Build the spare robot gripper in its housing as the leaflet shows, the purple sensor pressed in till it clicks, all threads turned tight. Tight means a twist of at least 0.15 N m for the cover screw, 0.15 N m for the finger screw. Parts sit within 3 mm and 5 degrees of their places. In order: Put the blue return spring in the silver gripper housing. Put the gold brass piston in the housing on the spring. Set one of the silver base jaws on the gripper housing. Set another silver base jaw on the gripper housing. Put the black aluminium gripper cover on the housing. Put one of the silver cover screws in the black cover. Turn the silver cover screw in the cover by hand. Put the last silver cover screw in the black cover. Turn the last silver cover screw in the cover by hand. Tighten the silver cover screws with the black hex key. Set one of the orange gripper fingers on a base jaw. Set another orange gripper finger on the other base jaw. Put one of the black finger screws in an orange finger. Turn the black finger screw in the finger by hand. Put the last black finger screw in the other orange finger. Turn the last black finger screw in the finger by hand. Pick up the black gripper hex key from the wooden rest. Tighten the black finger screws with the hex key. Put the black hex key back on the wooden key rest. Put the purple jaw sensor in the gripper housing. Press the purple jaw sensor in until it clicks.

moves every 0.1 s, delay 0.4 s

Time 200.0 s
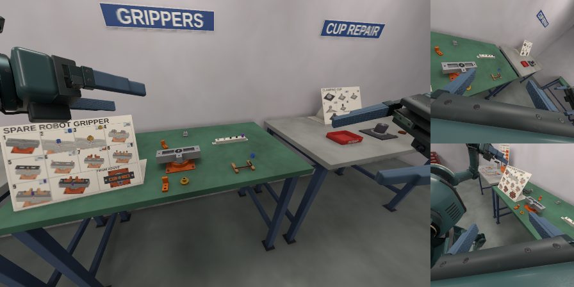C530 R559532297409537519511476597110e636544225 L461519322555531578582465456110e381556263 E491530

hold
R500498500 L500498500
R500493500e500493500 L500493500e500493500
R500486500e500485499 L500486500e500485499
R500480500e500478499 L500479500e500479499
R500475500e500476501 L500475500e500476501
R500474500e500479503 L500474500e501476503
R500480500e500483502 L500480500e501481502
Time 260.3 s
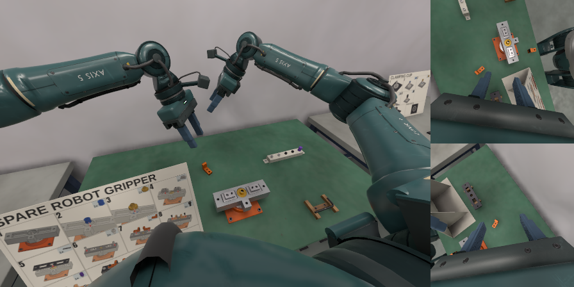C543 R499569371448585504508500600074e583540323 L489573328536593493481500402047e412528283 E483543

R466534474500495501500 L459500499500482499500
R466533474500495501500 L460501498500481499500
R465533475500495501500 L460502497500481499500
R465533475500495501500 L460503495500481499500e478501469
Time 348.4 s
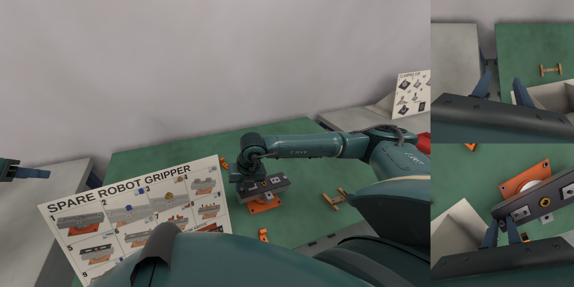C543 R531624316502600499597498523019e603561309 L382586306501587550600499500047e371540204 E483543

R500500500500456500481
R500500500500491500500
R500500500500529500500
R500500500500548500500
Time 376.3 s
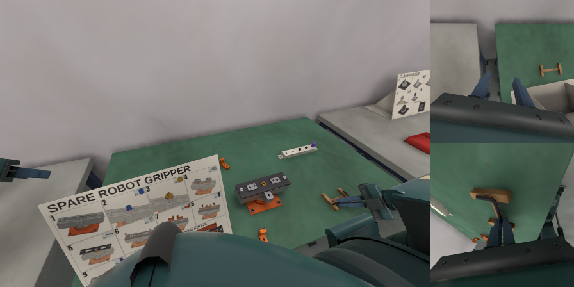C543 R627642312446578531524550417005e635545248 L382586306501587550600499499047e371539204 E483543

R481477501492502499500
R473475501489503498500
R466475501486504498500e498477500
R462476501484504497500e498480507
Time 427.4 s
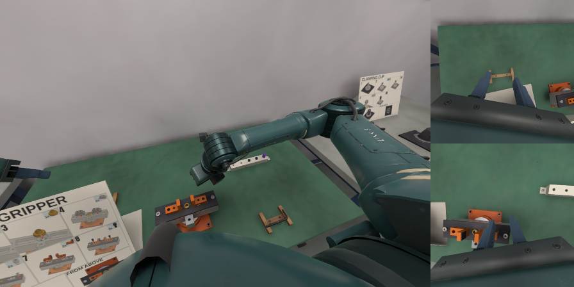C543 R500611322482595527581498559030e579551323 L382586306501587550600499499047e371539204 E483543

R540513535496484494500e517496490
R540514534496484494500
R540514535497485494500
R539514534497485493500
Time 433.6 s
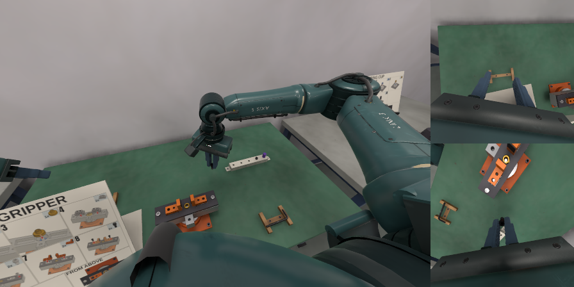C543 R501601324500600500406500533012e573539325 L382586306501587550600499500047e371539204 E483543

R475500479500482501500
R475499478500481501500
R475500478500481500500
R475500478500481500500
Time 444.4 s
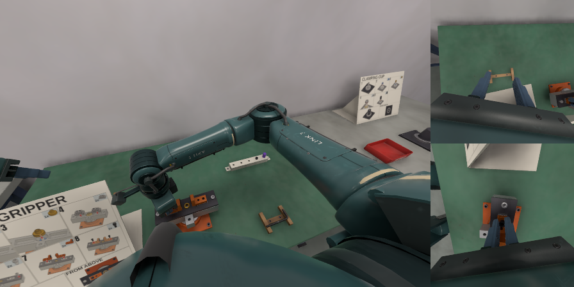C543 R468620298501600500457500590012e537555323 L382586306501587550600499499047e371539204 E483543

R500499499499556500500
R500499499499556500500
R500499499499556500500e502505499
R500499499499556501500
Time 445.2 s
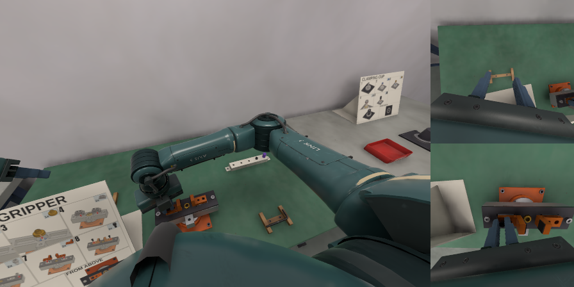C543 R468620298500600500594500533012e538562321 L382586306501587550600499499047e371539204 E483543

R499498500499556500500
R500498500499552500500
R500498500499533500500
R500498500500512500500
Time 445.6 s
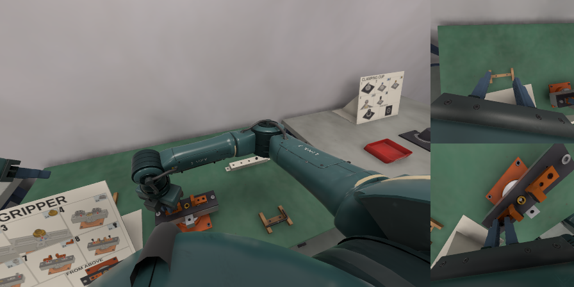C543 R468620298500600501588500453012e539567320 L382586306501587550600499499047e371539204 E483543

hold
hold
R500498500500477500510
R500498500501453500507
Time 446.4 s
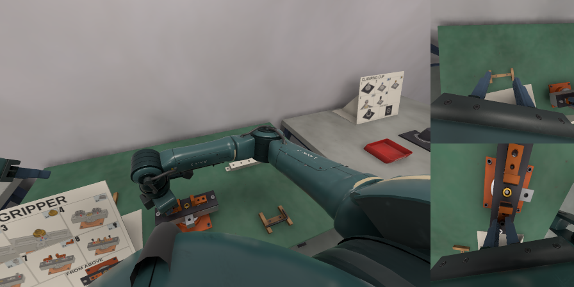C543 R468620298500600501579500439019e539568320 L382586306501587550600499500047e371539204 E483543

R500500500501444500500
R500500500500444500500
R500500500501444500500
R500500500501444500500
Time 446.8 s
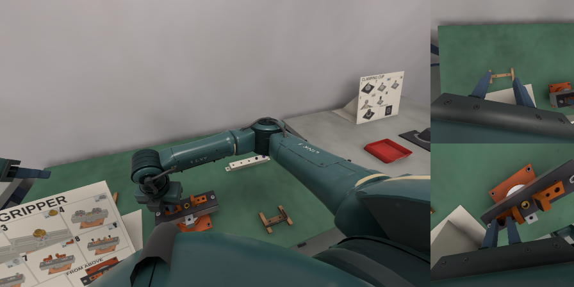C543 R468620298500600501598500517019e538563321 L382586306501587550600499500047e371539204 E483543

R500500500501444500500
R500500500501444500500
R501500499501444500500
R500500499501444500500
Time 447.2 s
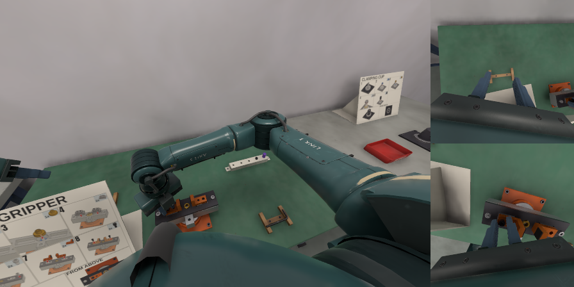C543 R468620298500600500553500585019e538559322 L382586306501587550600499499047e371539204 E483543

R500500500501444500500
R500500501501444500500
R500500500500444500500
R500500500500444499500
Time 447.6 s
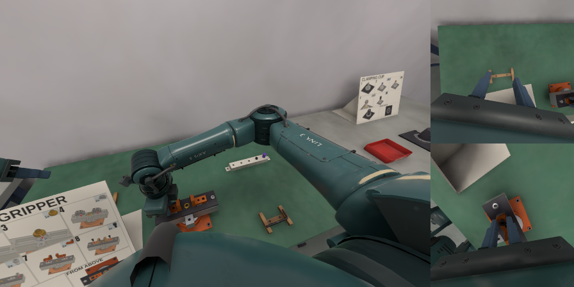C543 R468620298500600501473499596019e537555323 L382586306501587550600499499047e371539204 E483543

R500500500501444500500
R500500500501444500500
R500500500501444500500
R500500500501445500500
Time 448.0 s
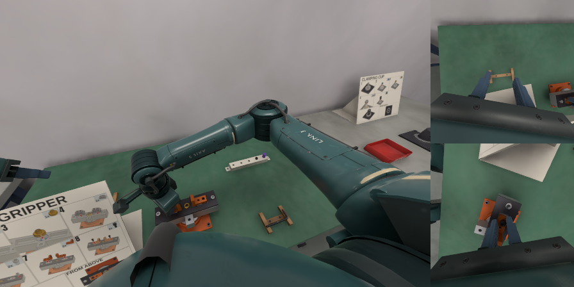C543 R468620298501600500410500545019e536552323 L382586306501587550600499499047e371539204 E483543

R500500500501444500500
R500500500501444500500
R500500500501444500500
R500500500501444500500
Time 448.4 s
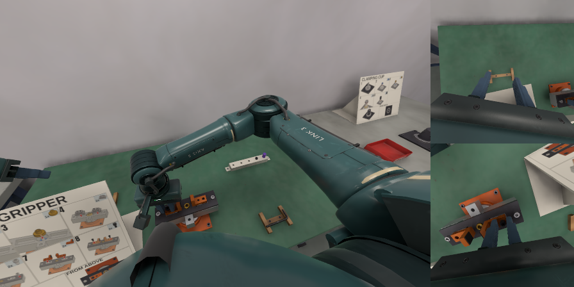C543 R468620298500600501407500464019e536549323 L382586306501587550600499499047e371539204 E483543

R500500500501444499500
R500500500500452499481
R500500500500490500500
R500500500500532500500
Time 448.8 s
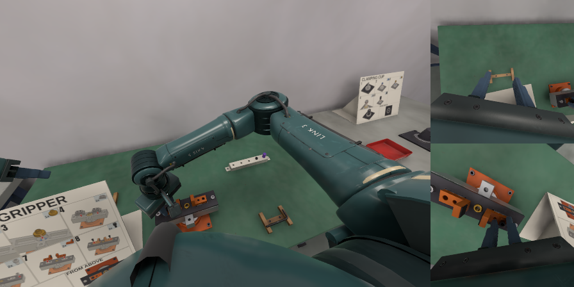C543 R468620298499600501464501407019e535547323 L382586306501587550600499499047e371539204 E483543

R500500500499552500500
R500500500499556500500
R500500500499556500500
R500500500499556500500
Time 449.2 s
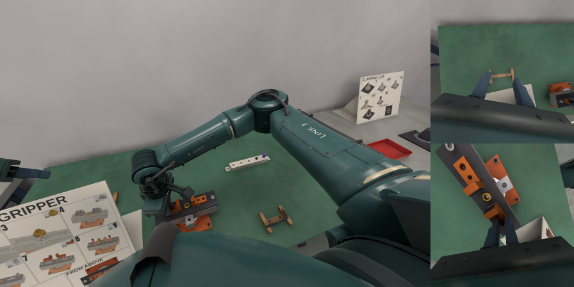C543 R468620298500600501480501402012e535547323 L382586306501587550600499499047e371539204 E483543

R501500500499556500500
R501500500499556500500
R500500500499556500500
R500500500499556500500
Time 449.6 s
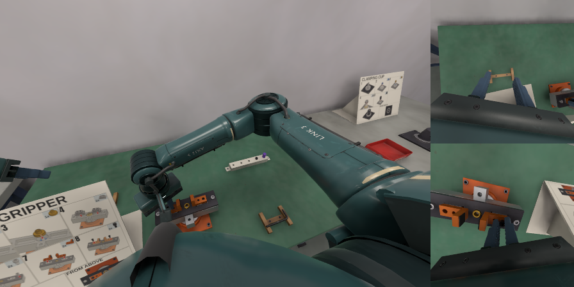C543 R468620298500600501420501440012e535549323 L382586306501587550600499499047e371539204 E483543

R500500500500556500500
R500500500500556500500
R500499499499556500500
R500499500499556500500
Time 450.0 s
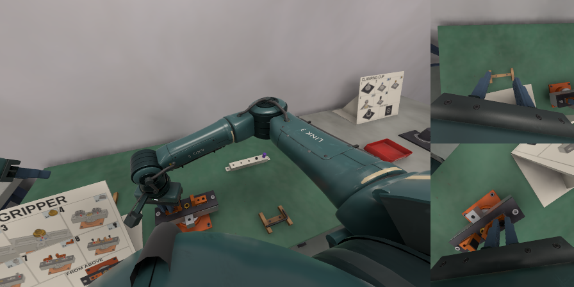C543 R468620298500600500404500529012e536552323 L382586306501587550600499499047e371539204 E483543

R500499500499556500500
R500499499499556500500
R500499499499556500500
R500499499499556500500
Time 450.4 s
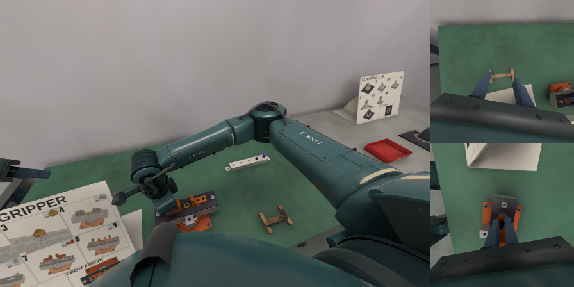C543 R468620298501600500457500590012e537555323 L382586306501587550600499499047e371539204 E483543

R500499499499556500500
R500499499499556501500
R500499499499556501500
R500499499499556500500e501506499
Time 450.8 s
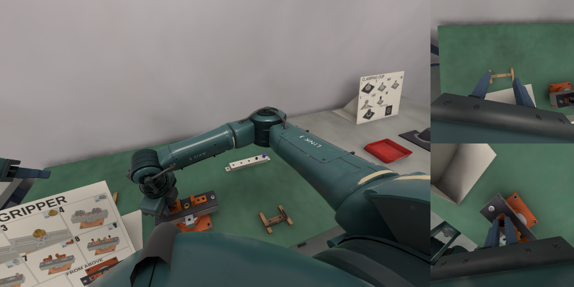C543 R468620298501600500538500592012e537558322 L382586306501587550600499499047e371539204 E483543

R499499499499556500500
R499499499499556500500
R500499499499556500500
R500498499499556501500
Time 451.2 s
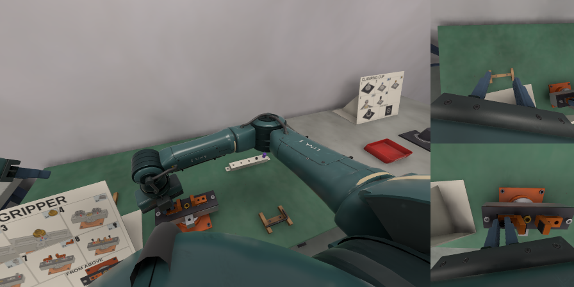C543 R468620298500600500590500543012e538561322 L382586306501587550600499499047e371539204 E483543

R500498499499556501500
R500498500498552500500
R500498500499533500500
R500498500500512500500
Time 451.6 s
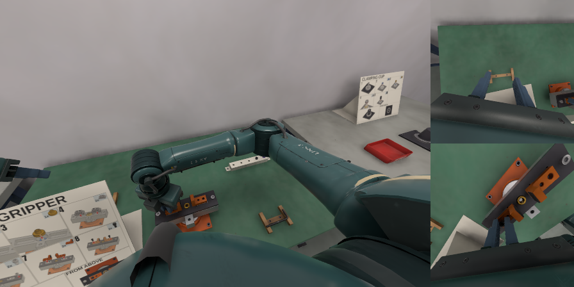C543 R468620298500600501588501453012e539566320 L382586306501587550600499499047e371539204 E483543

hold
hold
R500498500500477500510
R500498499501453500507
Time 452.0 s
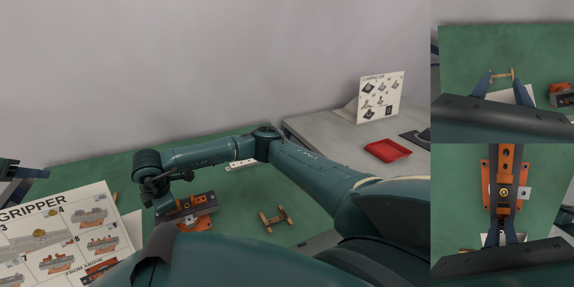C543 R468620298500600501555501416012e539570319 L382586306501587550600499499047e371539204 E483543

R500499500501444500500
R500501500501444500500
R500501500501444500500
R501501499501444500500
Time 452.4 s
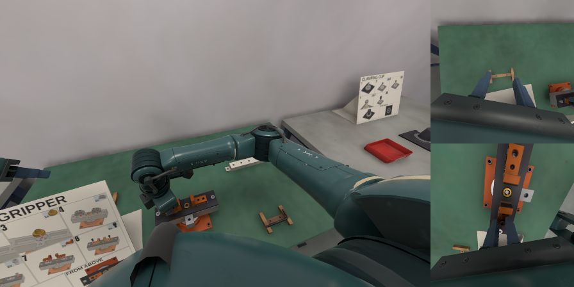C543 R468620298500600500579500439022e539567320 L382586306501587550600499499047e371539204 E483543

R501500500501444500500
R500500500501444500500
R500500500501444500500
R500500500501444500500
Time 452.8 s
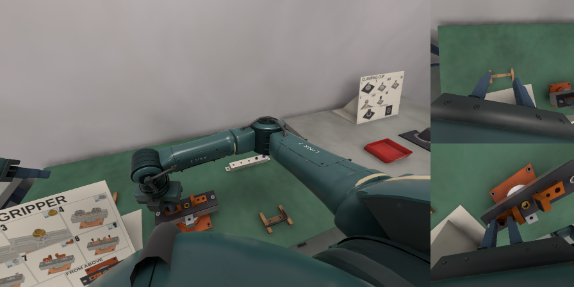C543 R468620298500600500598500518019e538562321 L382586306501587550600499499047e371539204 E483543

R500500500501444500500
R500500500501444500500
R500500500501444500500
R500500500500444500500
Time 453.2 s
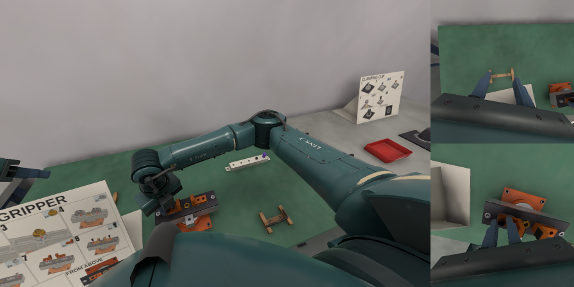C543 R468620298500600500562500579019e538559322 L382586306501587550600499499047e371539204 E483543

R500500500501444500500
R500500500501444500500
R500500499501444500500
R500500500501444500500
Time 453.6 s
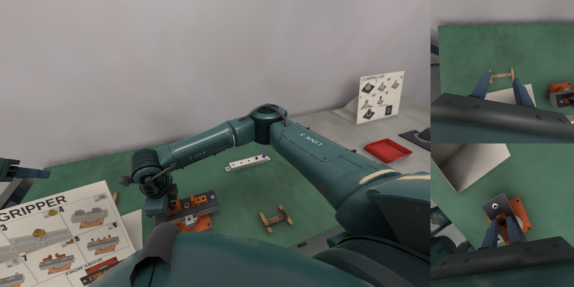C543 R468620298500600500473500596019e537555323 L382586306501587550600499499047e371539204 E483543

R500500500501444500500
R500500500501444500500
R500500500501444499500
R500500500501444499500
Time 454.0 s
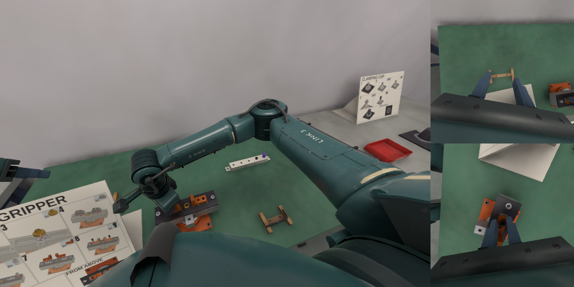C543 R468620298500600501416500553019e536552323 L382586306501587550600499500047e371539204 E483543

R500500500501445500500
R500500500500444500500
R501500501501444500500
R500500500501444500500
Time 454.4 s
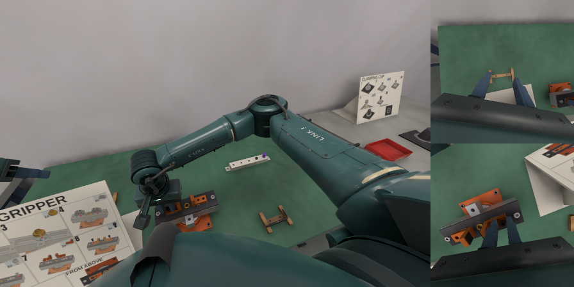C543 R468620298500600501404501473019e536550323 L382586306501587550600499500047e371539204 E483543

R500500500501444500500
R500500500501452500481
R500500500500490500500
R500500500499532500500
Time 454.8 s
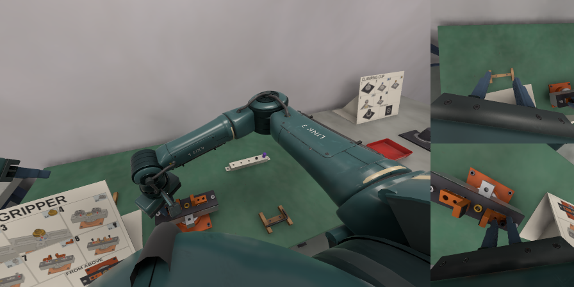C543 R468620298500600501455501411019e535548323 L382586306501587550600499499047e371539204 E483543

R500500500499552500500
R500500500499556500500
R500500500499556500500
R500500500499556500500
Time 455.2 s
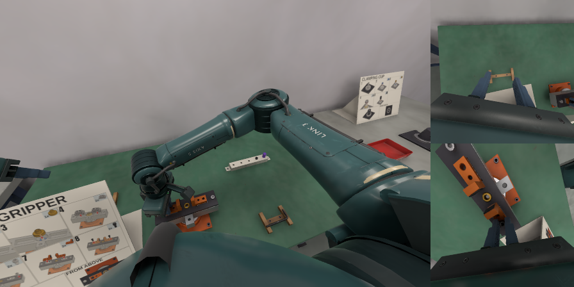C543 R468620298499600501481500402012e535547323 L382586306501587550600499499047e371539204 E483543

R500500500499556500500
R500499500499556500500
R500499500499556500500
R500499500499556500500
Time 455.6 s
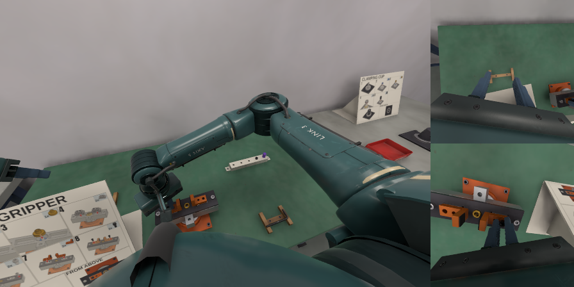C543 R468620298500600501415500448012e536549323 L382586306501587550600499499047e371539204 E483543

R500499500499556500500
R500499500499556500500
R501499500499556500500
R501499500499556500500
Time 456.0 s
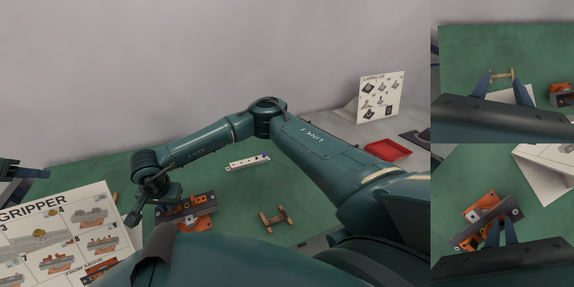C543 R468620298500600501402500518012e536551323 L382586306501587550600499499047e371539204 E483543

R500499499499556500500
R500499499499556500500e500504499
R500499499499556500500
R500499499499556500500
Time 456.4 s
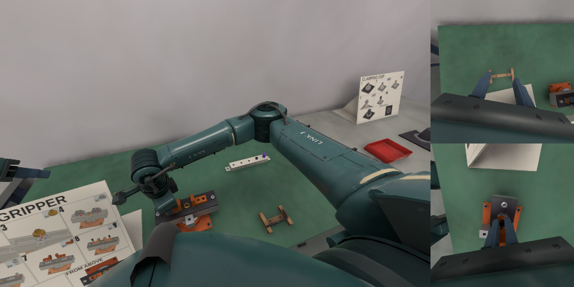C543 R468620298500600500457500590012e537555323 L382586306501587550600499499047e371539204 E483543

R500499499499556500500
R500499499499556500500
R499499498499556501500
R499498498499556501500
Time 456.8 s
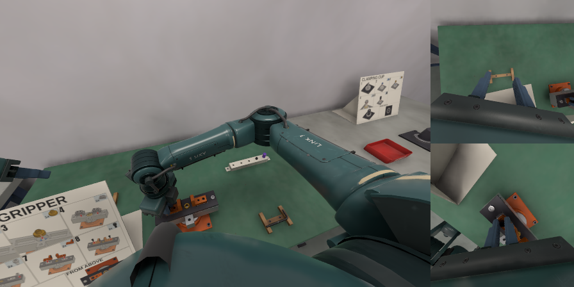C543 R468620298500600500528500596012e537557323 L382586306501587550600499499047e371539204 E483543

R500498499498556500500
R499498499498556500500
R499498499499556500500
R499498499499556500500
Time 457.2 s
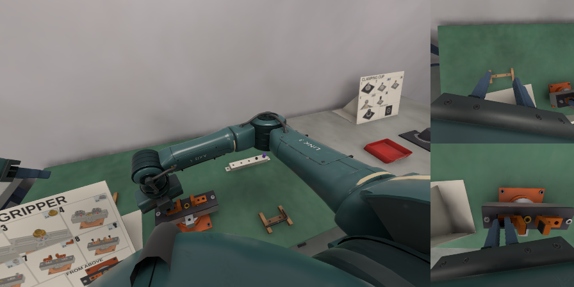C543 R468620298500600501590500543012e538561322 L382586306501587550600499499047e371539204 E483543

R500498499499556501500
R500498499499552501500e501507498
R500498499499533500500
hold
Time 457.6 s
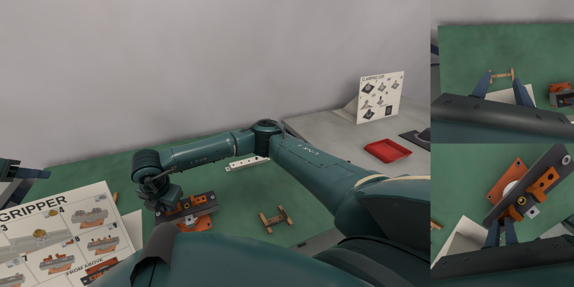C543 R468620298500600500593500462012e538565321 L382586306501587550600499499047e371539204 E483543

R500498500500502500500
hold
hold
R500498500500477500510
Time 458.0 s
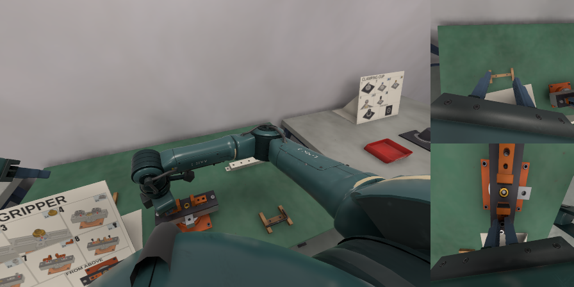C543 R468620298500600500555500416012e539569320 L382586306501587550600499500047e371539204 E483543

R500498499501453500507
R500498499501444500500
R501500500501444500500
R500501500501444500500
R500501500501444500500
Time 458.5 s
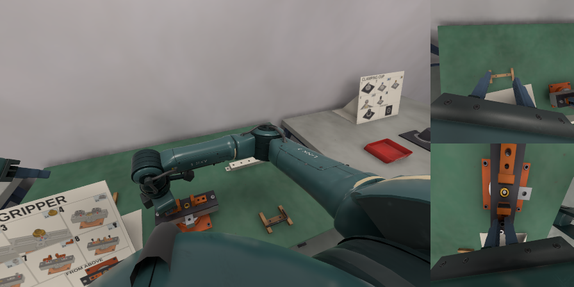C543 R468620298500600500572500431016e539566320 L382586306501587550600499500047e371539204 E483543

R500500500501444500500
R501500500501444500500
R500500500501444500500
R500500500501444500500
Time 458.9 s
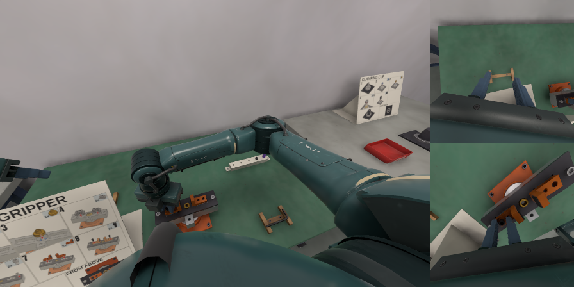C543 R468620298500600500600500507019e538562322 L382586306501587550600499499047e371539204 E483543

R500500500501444500500
R500500500501444500500
R500500500501444500500
R500500500501444500500
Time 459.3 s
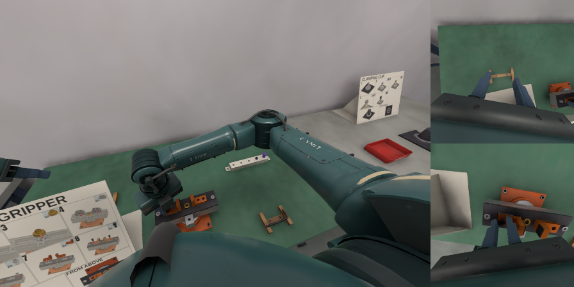C543 R468620298500600500569500572019e538558322 L382586306501587550600499499047e371539204 E483543

R500500500501444500500
R500500500500444500500
R500500500501444499500
R500500500501444500500
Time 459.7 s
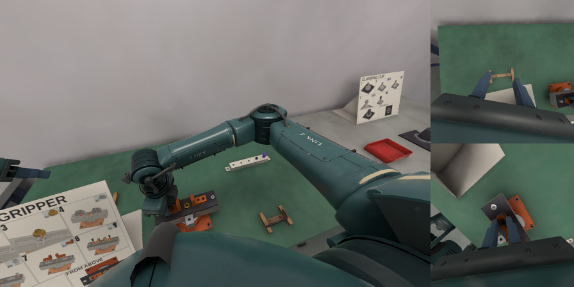C543 R468620298500600501493499600019e537555323 L382586306501587550600499499047e371539204 E483543

R500500500501444500500
R501500500501444500500
R500500500501444500500
R500500500500444500500
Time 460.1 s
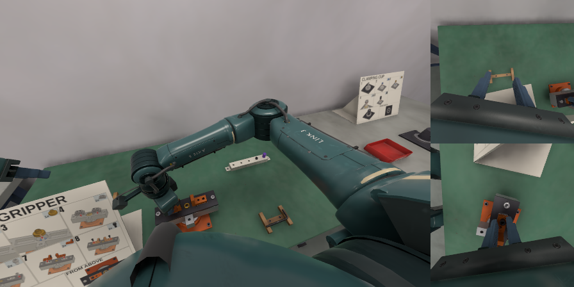C543 R468620298500600501421500562019e536552323 L382586306501587550600499499047e371539204 E483543

R500500500501444499500
R500500500501444500500
R500500500501444500500
R500500500501444500500
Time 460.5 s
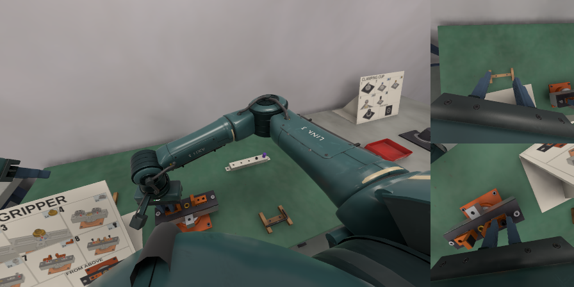C543 R468620298500600501404500473019e536549323 L382586306501587550600499499047e371539204 E483543

R500500500501444500500
R500500500501451500481
R500500500500489500500
R500500500499530500500
